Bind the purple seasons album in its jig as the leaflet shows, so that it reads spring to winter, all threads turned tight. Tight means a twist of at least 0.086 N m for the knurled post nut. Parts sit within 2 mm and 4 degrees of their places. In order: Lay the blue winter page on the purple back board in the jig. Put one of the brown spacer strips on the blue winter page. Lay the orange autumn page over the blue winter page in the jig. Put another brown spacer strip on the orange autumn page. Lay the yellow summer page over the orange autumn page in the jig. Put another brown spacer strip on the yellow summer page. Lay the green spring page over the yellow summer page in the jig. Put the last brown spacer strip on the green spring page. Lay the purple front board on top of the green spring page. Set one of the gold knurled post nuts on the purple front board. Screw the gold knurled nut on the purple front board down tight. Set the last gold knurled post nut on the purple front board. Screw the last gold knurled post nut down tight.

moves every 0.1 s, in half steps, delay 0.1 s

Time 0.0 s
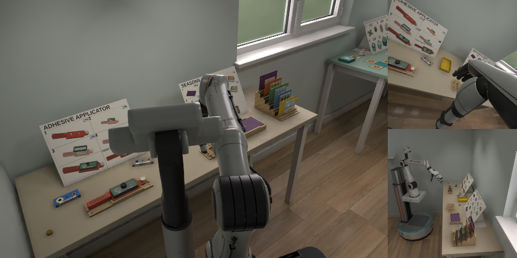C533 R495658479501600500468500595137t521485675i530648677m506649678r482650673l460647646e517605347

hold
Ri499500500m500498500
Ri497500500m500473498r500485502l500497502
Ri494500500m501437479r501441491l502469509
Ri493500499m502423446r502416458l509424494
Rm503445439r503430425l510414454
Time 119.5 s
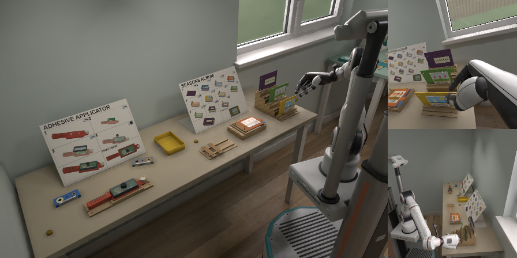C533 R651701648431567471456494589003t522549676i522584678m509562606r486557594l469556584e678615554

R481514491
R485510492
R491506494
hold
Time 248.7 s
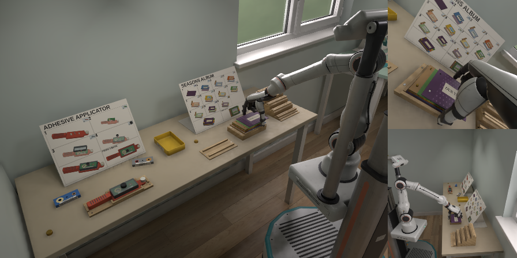C533 R576716607499600503441497581085t521494677i522638678m509562606r486557594l470555585e658602512

hold
Rt500503500i500496500
Rt500503500i500497500
Rt500503500i500497500
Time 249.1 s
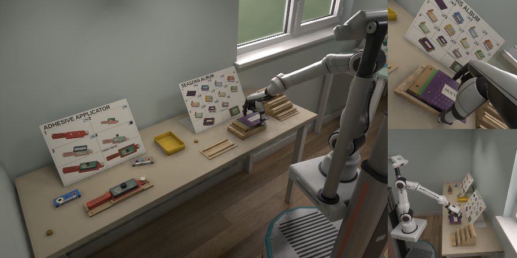C533 R576716607499600503441497581078t522498677i522631678m509562606r486557594l470555585e658602512

Rt500503500i500496500
Rt500498500i500501500
Rt500502500i500498500m500500499r500500499l500500499
Rt500507501i500494501m500500495r500500496l501500496
Rt500510501i500490501
Rm500500495r500500496l501501496
Rm500500496r500500496l501501496
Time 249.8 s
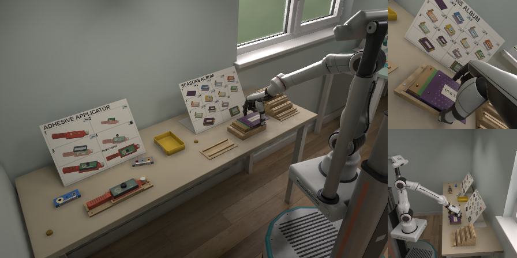C533 R576716607499600503441497581074t522500677i522629679m509562601r486557590l470556581e658602512

Rt500509501m500500496r499500496
Rm501500496r499501496l500501497
Rm501500496r500501496l500501497
Rm500500496r500501496l500501497
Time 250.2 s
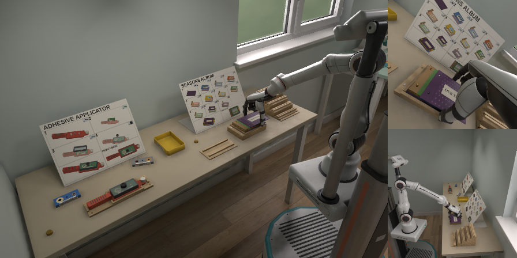C533 R576716607499600503441497581074t521500677i522629679m509562596r486557585l470557577e658602512

R502498500m500500496r500501496l500501497
R502496500m500501496l500501497
R502494500m500501497r499502498l500501498
R502492499
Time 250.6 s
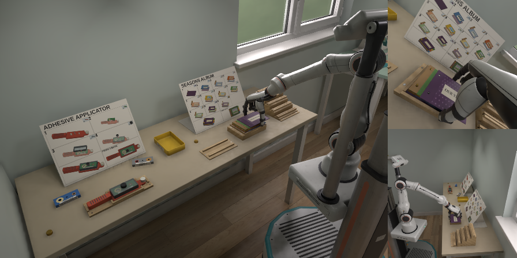C533 R576716607499600502441497581075t521500677i522629679m509563591r486558581l469559573e659602512

R500492498
R500488500m500501499r500502499
R500486500
R495484495502500499500
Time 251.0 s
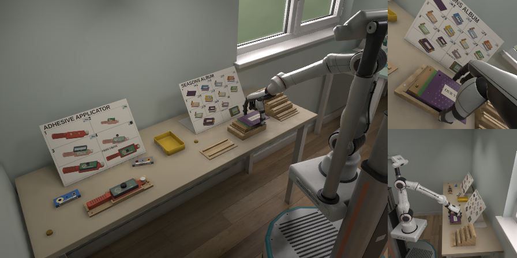C533 R576714607499600503441497581075t521500677i522629679m509564589r486560580l469559572e659602511

R490484491503500497500
R489486493503500497500
R491488494502500499500
R495494495502500499500
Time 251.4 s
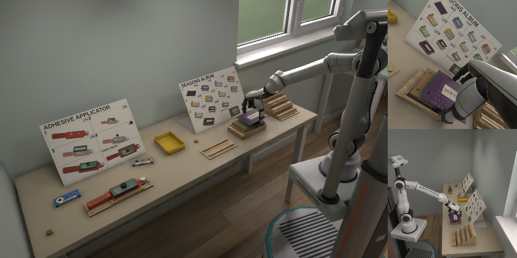C533 R574711605501600505441497581075t521500677i522629679m509564589r486561580l469559572e660602511

R499496498
hold
hold
hold
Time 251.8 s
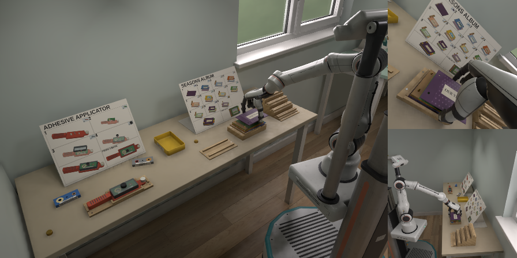C533 R573710605501600505441496581075t521500677i522629679m509564589r486561580l469559572e660602511

hold
hold
R493500494
R484502488
R481504485500498500500
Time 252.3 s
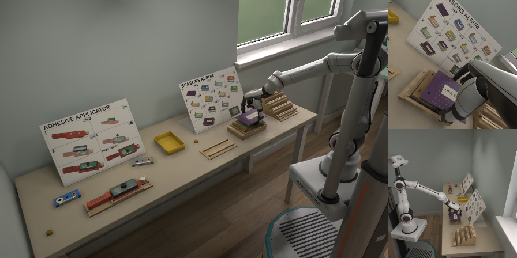C533 R571711604501600505441496581075t521500677i522629679m509564589r486561580l469559572e660602511

R483504486
R488504489
R494502492
R497500495
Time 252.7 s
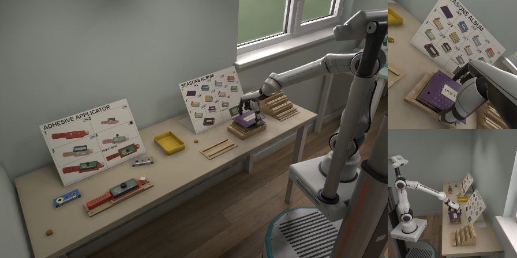C533 R568712601501600505440496580075t521500677i522629679m509564589r486561580l469559572e659602512

R499500498
hold
hold
hold
hold
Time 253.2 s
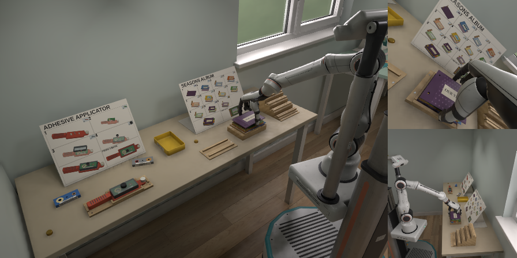C533 R568712601501600505440496580075t521500677i522629679m509564589r486561580l469559572e659602512

R502500500500502500500
R502502500
R500504500
R502504499
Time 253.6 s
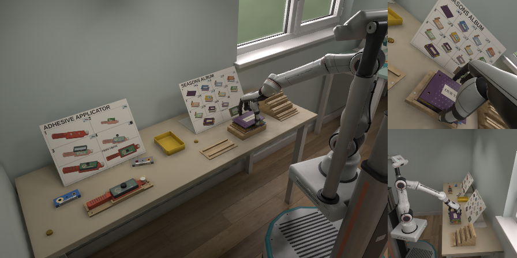C533 R568713601501600505441497581075t521500677i522629679m509564589r486561580l469559572e658602512

R502504499500500502500
R502504500
R502506500498500501500
R502506500
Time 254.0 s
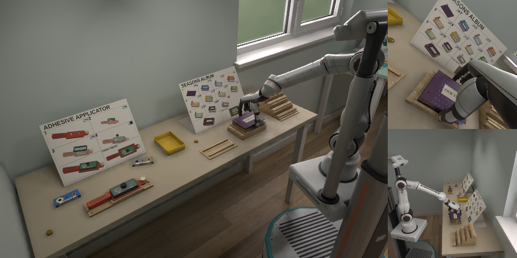C533 R568714601500600504441497581075t521500677i522629679m509564589r486561580l469559572e658602513

hold
hold
hold
R504502499499500504500
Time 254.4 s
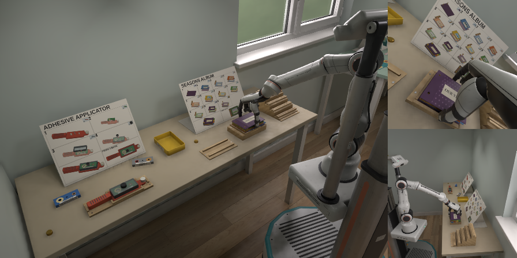C533 R568715601500600504441497581075t521500677i522629679m509564589r486561580l469559572e657602513

R504506499t500506500i500494500
R504504501499500504500t500502500i500498500
Rt500499500i500501500
Rt500499500i500501500
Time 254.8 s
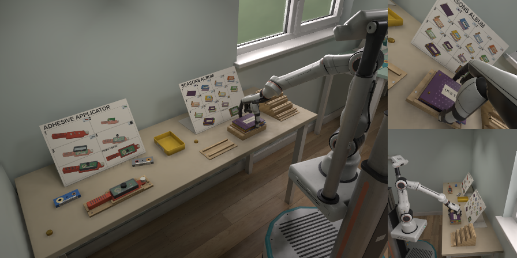C533 R568716601498600503441496581077t521499677i521630678m509564589r486561580l469559572e658602513

Rt500498500i500502500
Rt500498500i500502500
Rt500495500i500507500m500499503r500499502l500499502
Ri500507500m500499508r500496505
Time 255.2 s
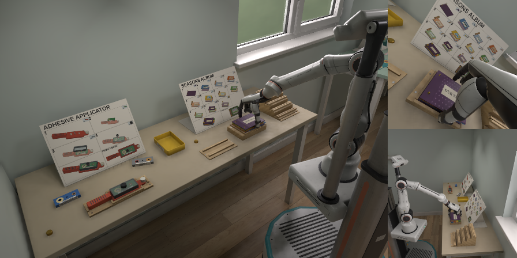C533 R568716601498600503441496581082t521496677i521634678m509564589r486561580l469559573e658602513

Ri500506500m500499508r500497509l501497507
Rm500500509r500499506l501499505
R502496499m500499508r500500504l501499503
R502490499m500499507r500500503l500500502
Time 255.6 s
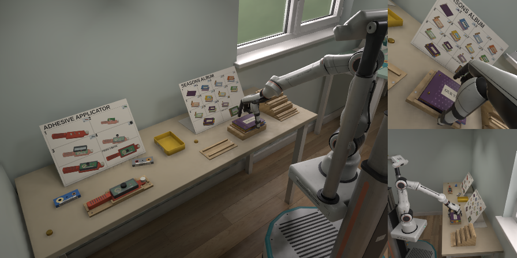C533 R568715601498600503441496581087t521493677i521640678m509562601r486558588l469557579e658602513

R500480498l500500502
R499468498r500500503l500500502
R495460497r500500503l501500502
R489452493r500500503l501500502
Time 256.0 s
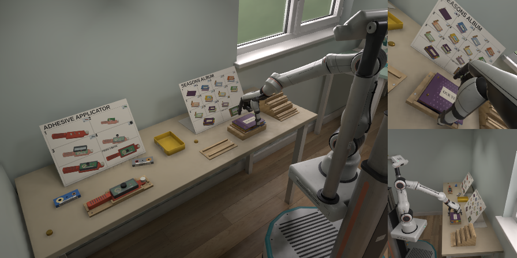C533 R567709601498600504441496581087t521493677i521640678m509562605r486557592l469556581e660602511

R483446492l501500502
R483450492l500500502
R487460493l500499502
R493476496
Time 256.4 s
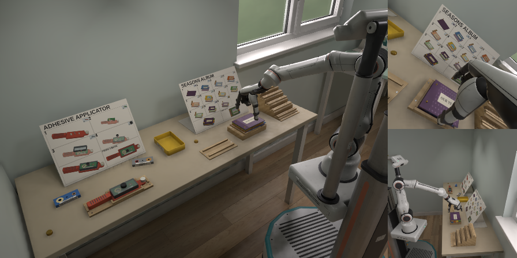C533 R564699599498600504441496581087t521493677i521640678m509562605r486557594l469556584e662602509

hold
hold
R502498500
hold
hold
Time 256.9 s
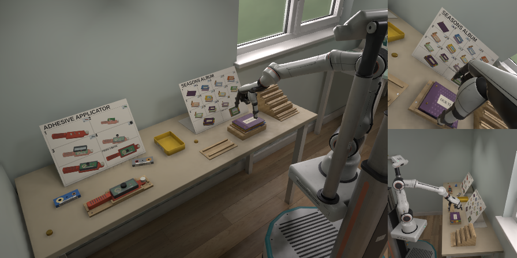C533 R563698599498600503441496581087t521493677i521640678m509562605r486557594l469555585e662602509

hold
Rt500499500i500502500
Rt500496499i500504499
Rt500493499i500506498
Rt500493498i500506498
Rt500495499
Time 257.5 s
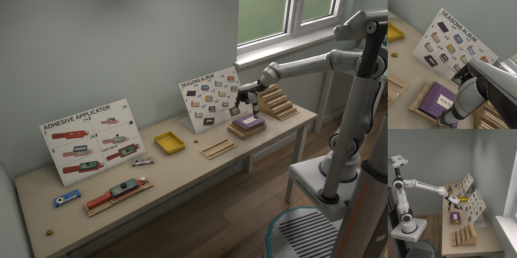C533 R563698599498600503441496581093t521487676i521641679m509562605r486557594l469555585e662602509

hold
hold
hold
R489492495500506500500t500503501i500496501
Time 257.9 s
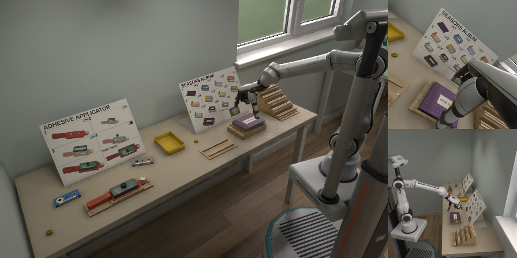C533 R563698599498600503441496581099t521484675i521647677m509562605r486557594l469555585e662602509

R474486488500514500500t500509501i500491501
R457480481500522500500t500511502i500488501
R449476480500526500500t500511500i500490499
R444474478498528500500t500511500i500490500
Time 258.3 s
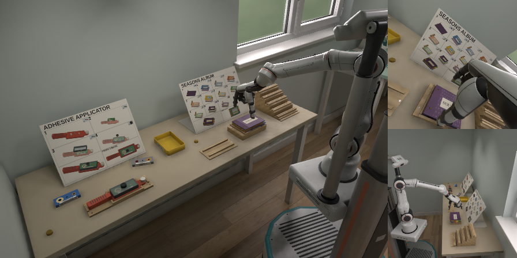C533 R556695596498600504452496587083t521494677i521634678m509562605r486557594l469555585e658602512

R444474478498528500500t500510500i500489500
R444474476498528500500t500512500i500488500
R444474476498528500500t500511500i500490500
R444474476500528500500t500510500i500489496
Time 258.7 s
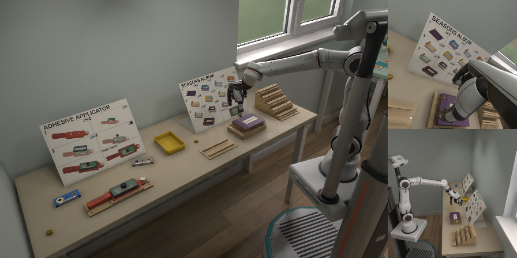C533 R544689592499600503472497596062t521508677i521620678m509562605r486557594l469555585e648603516

R444476478500528500500t500510500i500488489
R442480476498528500500t500509496i501488482
R442486476496528499500t500509490i502489483
R442496478498528500500t501510482i502490490
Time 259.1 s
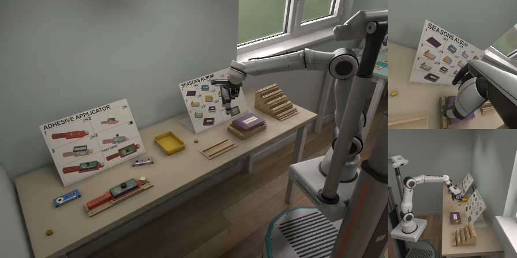C533 R531684587499600503494497600040t521521675i522603663m509562605r486557594l469555585e633606519

R442508478498528500500t501506486i501497496
R442516476498528500500t501504490i501497499
R440518475498528500500t501508494i500498500
R440520477498528500500t500501502i500499500
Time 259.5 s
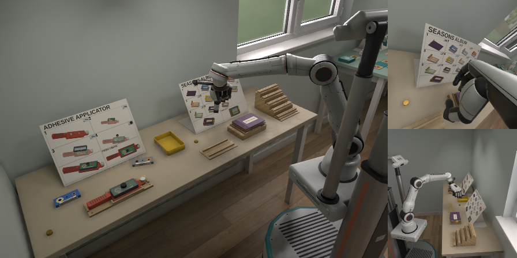C533 R517686582500600502517498599028t523530658i524597656m509562605r486557594l469555585e615615521

R442520478498528500500t500502501i500497499m500500498r500500498l501500498
R442520478498528500500t501501498i500499500m500500501r500499500l501500500
R444520478498526500500t501503496r500500501
R453520483498522500500t501502497r500500501
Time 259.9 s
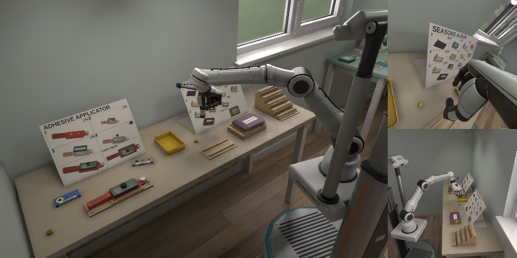C533 R504690577500600502538498592023t523534656i524595656m509562605r486557593l470555584e595631523

R464518485498516500500t501504499
R468520486498514501500t500503499i500498499m500500499r500500499
R476530490498510501500t500502500i500499500m499500500r499500500
R487542495498508500500i500498500
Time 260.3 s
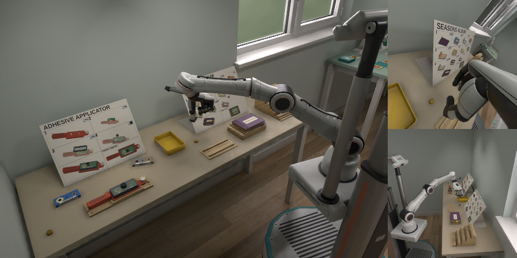C533 R495695573500600501551499586019t524538654i524594656m509562605r486557594l470555584e583649524

R496546499t500503499i500497499m500500497r500500497l500501498
R500550500498502500500t500501500i500501500m500501500r501500500l500500501
R504548501m500500501r500500501l500500501
R504550501m500500502
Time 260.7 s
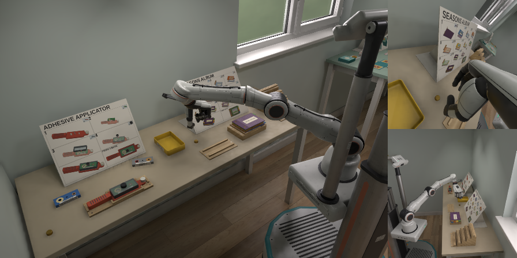C533 R494705573501600500554499584017t524540654i524593656m509562604r486557593l470555584e582651524

R502548500500502502500
R502548500
R504550499
R504548499500502500500
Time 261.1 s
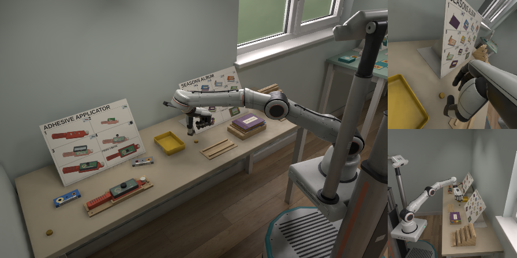C533 R494717573501600500555500584018t524539654i524595656m509562605r486557594l469555585e582651524

R502542499
R502534500
R502522499
R502512499
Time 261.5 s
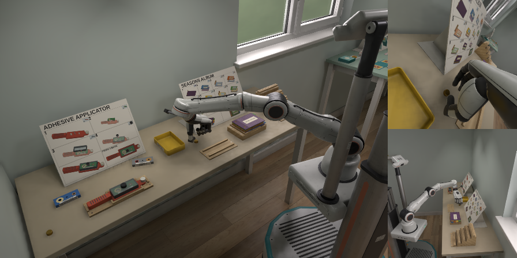C533 R494726573501600500555500583018t524539654i524595656m509562605r486557594l469555585e581652524

R502504499
hold
hold
hold
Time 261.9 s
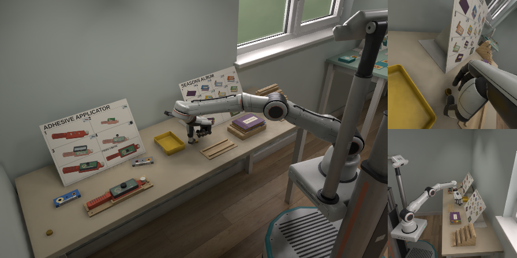C533 R494727573501600500555500583018t524539654i524595656m509562605r486557594l469555585e581652524

hold
R502500500
R501504502
R501508504501502502500
R501508504
R501508504
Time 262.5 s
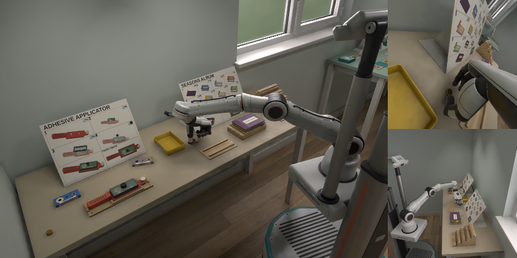C533 R494729574500600500556500583018t524539654i524595656m509562605r486557594l469555585e581653525

R501508502
R502510499
R502508499
R502508499
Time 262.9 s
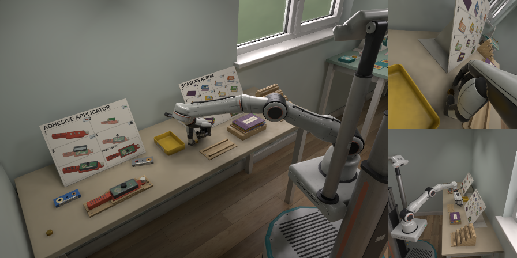C533 R494731574500600500556500583018t524539654i524595656m509562605r486557594l469555585e581654525

R502506500
R502506500
R502508499
R502510499
